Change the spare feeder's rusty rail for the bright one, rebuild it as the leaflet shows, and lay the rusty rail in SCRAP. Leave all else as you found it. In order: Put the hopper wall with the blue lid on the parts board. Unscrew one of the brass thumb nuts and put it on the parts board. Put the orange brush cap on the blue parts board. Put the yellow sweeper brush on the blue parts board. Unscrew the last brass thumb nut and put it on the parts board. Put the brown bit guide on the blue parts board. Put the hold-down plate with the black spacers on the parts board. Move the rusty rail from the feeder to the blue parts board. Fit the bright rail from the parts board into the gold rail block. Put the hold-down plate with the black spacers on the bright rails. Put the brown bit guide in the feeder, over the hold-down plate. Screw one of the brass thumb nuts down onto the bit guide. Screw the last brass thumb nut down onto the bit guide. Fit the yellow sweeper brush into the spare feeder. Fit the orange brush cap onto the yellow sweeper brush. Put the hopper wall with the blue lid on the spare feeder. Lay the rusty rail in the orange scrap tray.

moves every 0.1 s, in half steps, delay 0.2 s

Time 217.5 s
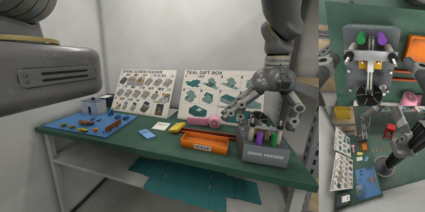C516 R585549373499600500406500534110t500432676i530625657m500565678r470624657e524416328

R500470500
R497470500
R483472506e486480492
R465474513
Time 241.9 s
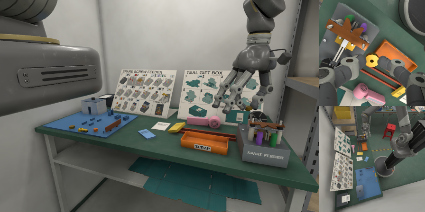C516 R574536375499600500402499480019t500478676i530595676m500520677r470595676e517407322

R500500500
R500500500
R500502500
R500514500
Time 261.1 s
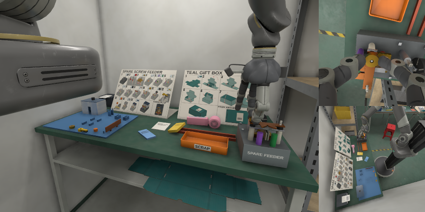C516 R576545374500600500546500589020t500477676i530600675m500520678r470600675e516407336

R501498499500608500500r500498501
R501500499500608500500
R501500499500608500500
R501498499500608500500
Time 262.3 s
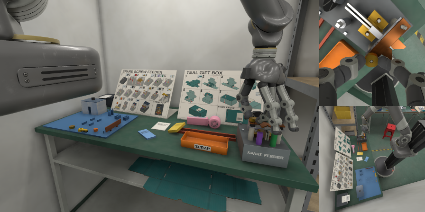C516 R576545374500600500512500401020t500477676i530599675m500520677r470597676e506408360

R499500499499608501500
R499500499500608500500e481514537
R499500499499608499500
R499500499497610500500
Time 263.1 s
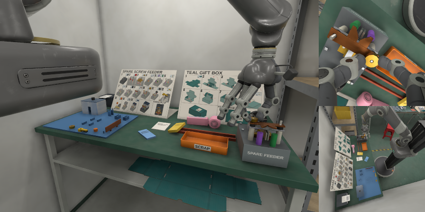C516 R576545374500600500400500492020t500477676i530599675m500520677r470597676e498415378

R499500499500504500500
Rt500511497m500485495r500499500
Rt500508497m500489496
Rt500504499m500495499
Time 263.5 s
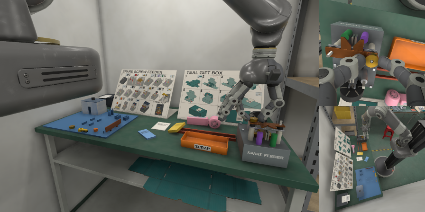C516 R576545374500600500403500525020t500477676i530599675m500520677r470597676e497417381

R499500499500496500500t500499500m500500499r500501500e496504507
R499498499500486500500t500498500m500501500e495508511
R499500501500474500500t500497500m500503500
R500500500500446500500t500497500m500503500
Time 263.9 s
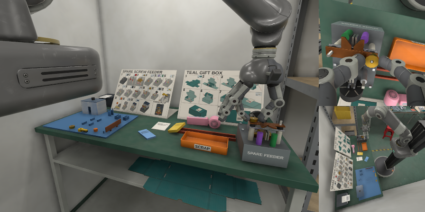C516 R576545374500600500402500520023t500475676i530599675m500522678r470597676e496418383

R499500499500410500500
R500500500500392500500t500498500i500503498r500503498
R500500500500388500500i500509494m500501500r500510494
R501500499500386500500
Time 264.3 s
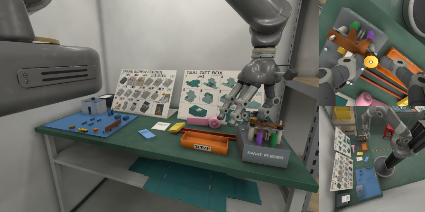C516 R576545374500600500408500460028t500473676i530600675m500524678r470597676e499414377

R501498499500386500500i500514491m500501500r500515491
R500498500501388501500i500513491r500515490
R500500500501388501500i500513491r500515489e523484450
R501500501500388500500i500509493r500510492
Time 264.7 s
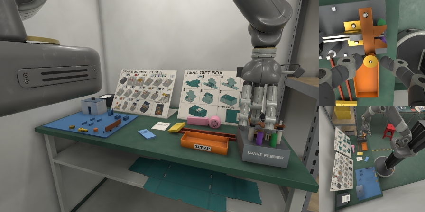C516 R576545374500600500463500407030t500472676i530612667m500525678r470610668e502410369

R503498500500388500500i500506495r500507494
R500498500500388500500i500503497
R500498500501388501500i500503497
R500500500501388501500i500504496
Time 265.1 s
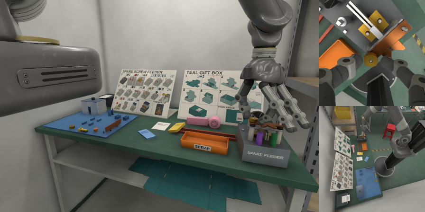C516 R576545374500600499557499418030t500472676i530621660m500525678r470623658e507407357

R501500501500388500500e522498454
R499500501500388500500i500505496
R500500500500388500500
R500500500500388500500i500503497
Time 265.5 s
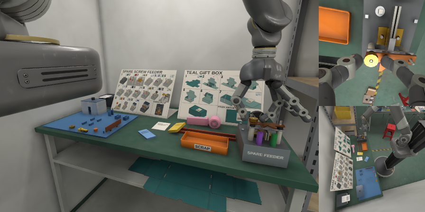C516 R576545374500600500600500492030t500472676i530622659m500525678r470624657e511406348

R499500501501388501500
R499500501500388503500
R500500500500388500500
R500500500500390500500
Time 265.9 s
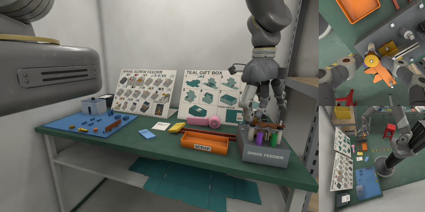C516 R576545375500600500577500564030t500472676i530625657m500525678r470624657e514406341

R499500499500392500500
R500500500500394500500
R499500501500394500500
R499500501500394500500e516512463
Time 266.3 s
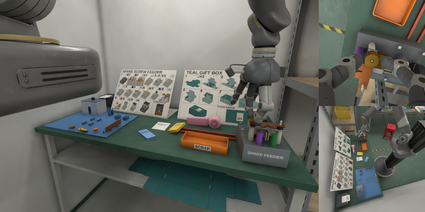C516 R576545374500600500502500600030t500472676i530625657m500525678r470624657e517408333

R499500499500394500500
R500500497500394500500
R499500499500396500500
R499502501500396500500e522532446
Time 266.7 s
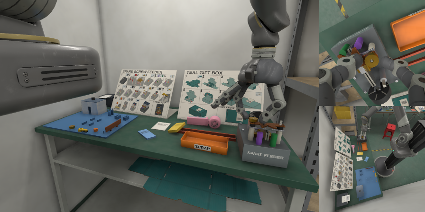C516 R576545374500600500427500569030t500472676i530625657m500525678r470624657e520410326

R497502500499392501500e535556415
R501500496500404500500e533562415
R504500499501448501500t500499500m500501500
R500500503500486500500e505514486
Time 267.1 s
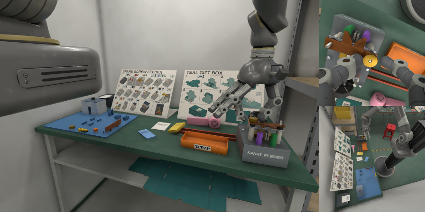C516 R576545374500600499400500494030t500472676i530625657m500525678r470624657e525417313

hold
R499500499500502500500
Rt500505500m500496500
R500500500500504500500
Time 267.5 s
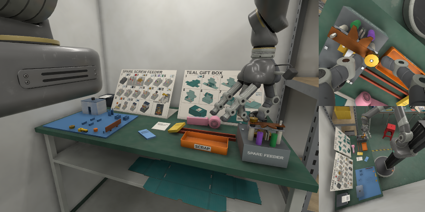C516 R576545374500600500402500479031t500472676i530625657m500526678r470624657e527423307

R499500501500506500500t500505500m500496500
R500500500500506500500t500505500m500496500
R500500500500506500500t500501500m500496501
R500500500500510500500m500496500
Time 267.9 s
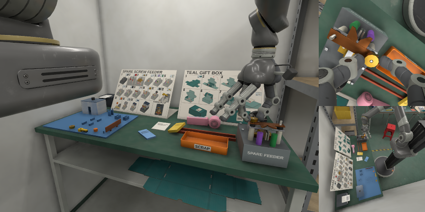C516 R576545374500600500402500482024t500475676i530625657m500522678r470624657e527422307

R499500499500520500500t500504498i500499501m500495498r500499501
R500500500500540500500t500509497i500493506m500489496r500494505
R499500501500564500500t500513495m500484493r500493506e495484520
R499500501500588500500i500493506r500492506e480458555
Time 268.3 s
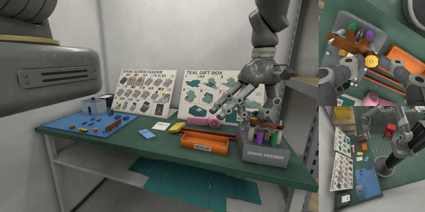C516 R576545374500600500400500496021t500476676i530625657m500520678r470624658e527422307

R499500501500604500500t500512496i500492506m500483493r500492506e466442587
R500498503500608500500i500492506m500484494r500492506
R501498501500606500500i500492506r500492505
R501498501500606500500i500492505r500492505
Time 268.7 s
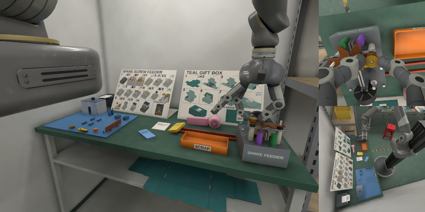C516 R576545374500600500428500570019t500478676i530614666m500519677r470613666e522412322

R501498501500606500500i500492505r500492505
R501498501500606500500i500492505r500492505
R501498501500606500500i500492504r500492505
R503500500500608500500
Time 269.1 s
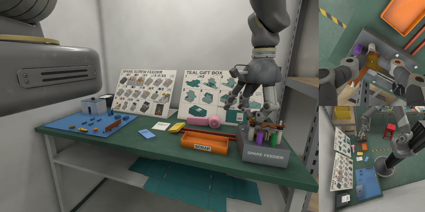C516 R576545374500600500503500600018t500478676i530605672m500520678r470604672e519410329

R503498500500610500500
R501498499500610500500i500496502
R501500499499612499500
R501498499499612499500
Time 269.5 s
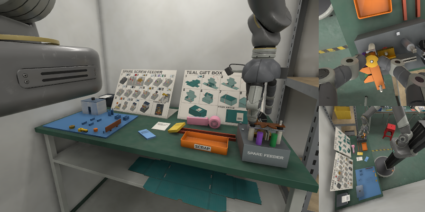C516 R576545375499600500577500564019t500478676i530598675m500520678r470598675e516407337

R503498497500610500500
R503500497500610500500
R500498497500612500500
R500498497499612499500
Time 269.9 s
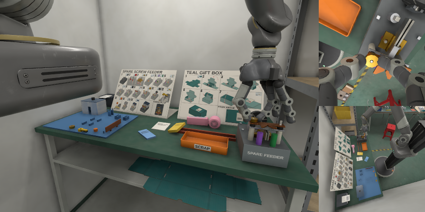C516 R576545375500600500598500482018t500478676i530596676m500519678r470598675e512407346

R500500497499612499500e484500534
R499500496500610500500
R499500496500610500500
R499500496500612500500
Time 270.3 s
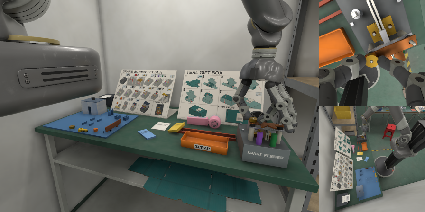C516 R576545374500600500550500413018t500478676i530596676m500519678r470598675e509407354

R497498497497612500500
R497498497497610500500
R497500497500612500500
R497500497500612500500e481512540
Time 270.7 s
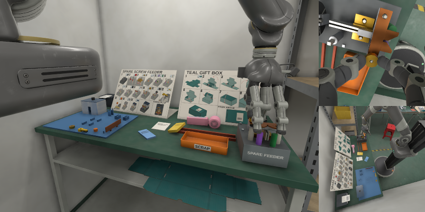C516 R576545374500600500466500406018t500478676i530596676m500519678r470598675e504409364

R497500500499610501500
R497500500497610500500
R497498500497610500500
R497500500500598500500
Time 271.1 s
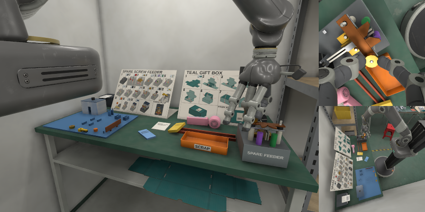C516 R576545374500600500411500455018t500478676i530596676m500519678r470598675e502411371

R499500499500580500500e473542560
R499498499500548500500
R499500501499516499500e489518523
hold
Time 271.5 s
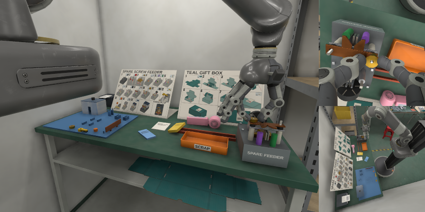C516 R576545374500600500402500522018t500478676i530596676m500520678r470598675e496418383

hold
R500500500499498501500t500509497i500499500m500486495
R500500500500494500500t500504499m500495498e499510507
R500500500500484500500t500499500i500501500m500501500e496510510
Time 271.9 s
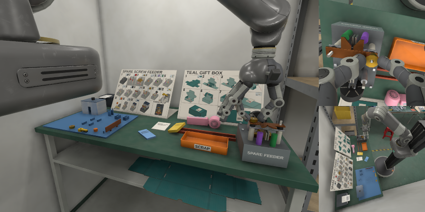C516 R576545374500600500403500525018t500478676i530596676m500520678r470598675e495420386

R499500501500470500500t500498500i500501500m500502500
R499502501500440500500t500497500m500503500
R499500499500414500500t500496500m500504500
R500498497501404501500t500496500
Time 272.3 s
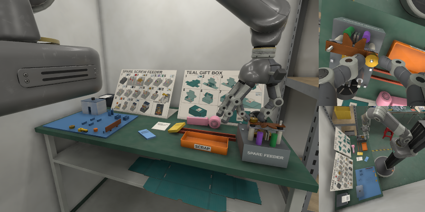C516 R576545375500600500400500505022t500476676i530596676m500522678r470598675e494421386

R500500500501402501500
R500500500500402500500
R500498500500404500500i500514492r500513492
R500498500500404500500i500517490m500501500r500519488
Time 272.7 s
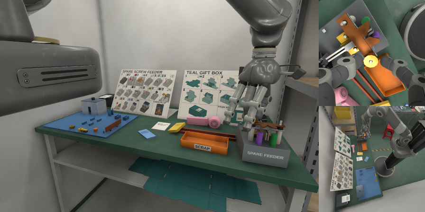C516 R576545374500600500430500429030t500472676i530596676m500525678r470598675e499414376

R503500500500408500500i500516490r500520487
R501502499500430500500i500516489r500514490
R500502500501456501500i500513490r500509493
R500504500501478501500i500510492r500505495
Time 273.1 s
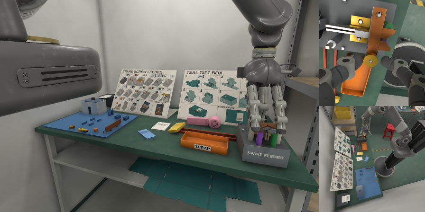C516 R576545374500600499484499401031t500472676i530612667m500526678r470617664e502411371

R500504500500490500500r500503497
R500504500i500504496r500504496
Rr500505496
Ri500504496
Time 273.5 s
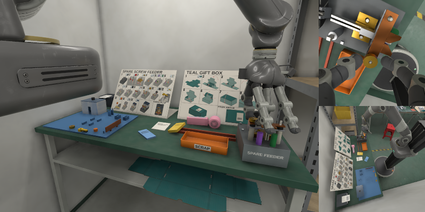C516 R576546374500600500500500400031t500472676i530622660m500526678r470620661e503411368

Ri500503497r500504496
Rt500505500m500496500r500501499
Rm500495500
Rt500505500m500495500
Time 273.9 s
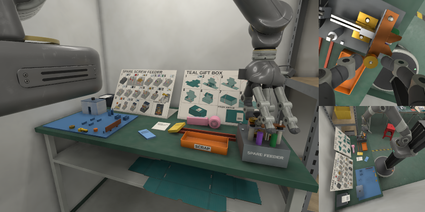C516 R576546374500600500500500400031t500472676i530621660m500526678r470624657e503411368

Rt500501500m500495500
Rm500495500
Rm500495500
Rt500508498i500503497m500492497r500498502
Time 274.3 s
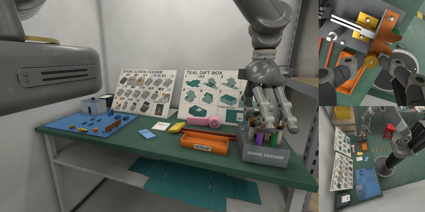C516 R576546374500600500500500400022t500475676i530621661m500519679r470625657e503411368

Rt500515495i500499501m500483493r500494505
R500500500500502500500t500520492i500495504m500476488r500493506
R500498500500512500500i500493505r500492506
R499498499500526500500t500519493i500492506m500475489r500492506
R499498499500544500500i500492506r500492506
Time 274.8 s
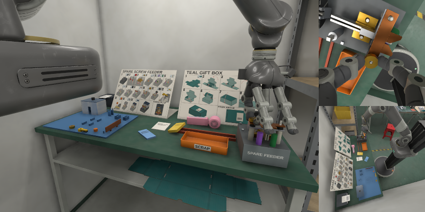C516 R576546374500600500498500400018t500477676i530617664m500518678r470619662e503411368

R499498499500562500500i500492505r500492505
R500498500500572500500i500495503r500492505
R500498500500576500500r500492505
R499498499499570499500i500496502r500492505e488510521
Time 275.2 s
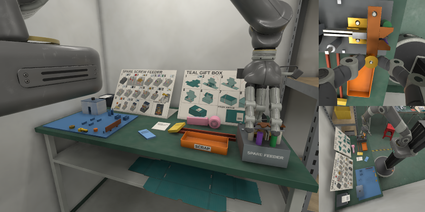C516 R576546374500600500460500408018t500477676i530607671m500518678r470609669e502412372

R499498499499558499500i500495503r500492504
R499498499500534500500
Ri500495502
Ri500497501r500496502
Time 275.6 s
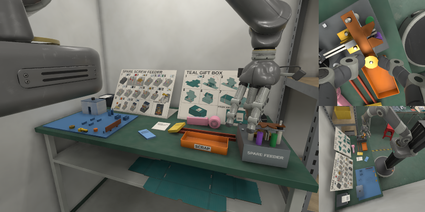C516 R576546374500600500423500437018t500477676i530603673m500518678r470600674e499415377

hold
Rt500514495i500498501m500480492r500498501
Rt500505499i500500501m500493498r500501499
Rt500499500i500501500m500501500r500503499
Rt500498500m500502500
R500500500t500497500m500503500
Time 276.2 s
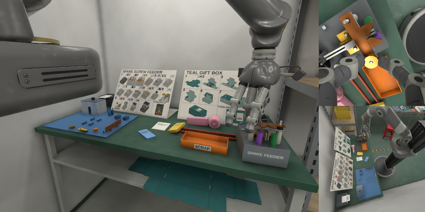C516 R576546374500600500422500438020t500476676i530599675m500519678r470596676e499415378

Rt500496499m500504499
Rt500496499i500512492m500505500r500512492
Rt500498499i500518488r500519488
Ri500519487r500520487
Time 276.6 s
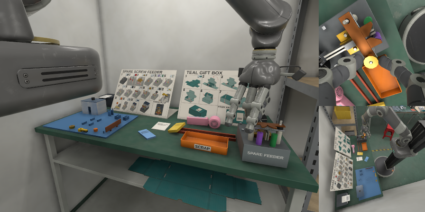C516 R576546374500600500421500438028t500472676i530602673m500523678r470600674e499415378

R500492500t500501500i500514490r500514490
R500482500i500509493r500509493
R500472500
R496468501500498500500i500502498r500504497
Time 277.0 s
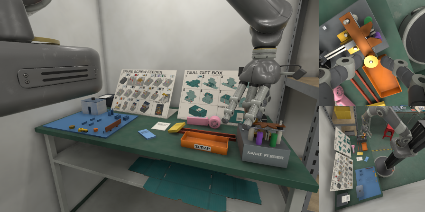C516 R576544374500600500421500438031t500472676i530622659m500526678r470621661e498414377

R485468504500488500500
R465472510500472500500i500501499
R435484521500450500500i500503497r500501499
R409496531500430500500r500502498
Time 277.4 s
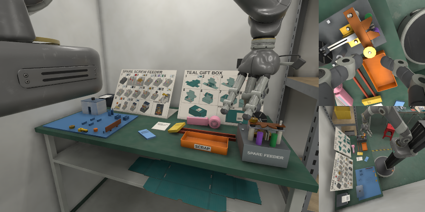C516 R572537376500600500429500430030t500472676i530622659m500526678r470623659e493408376

R397500534500420500500
R396498533499420501500
R396498533499420501500r500503497
R397500534499420501500
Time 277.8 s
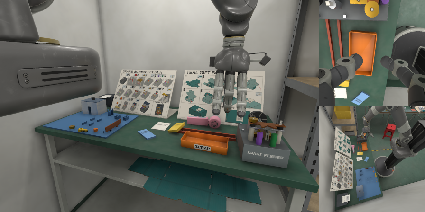C516 R551537383500600500479500402030t500472676i530622659m500526678r470622659e482397371

R397500534499420501500
R397500534500420503500
R397500534500420503500
R397500534501422501500
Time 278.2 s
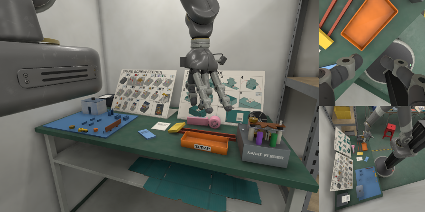C516 R528537391500600500541500409030t500472676i530622659m500526678r470622659e473389366

R397500534500422500500
R396500533499420501500
R396500533500420503500
R397500534500420503500
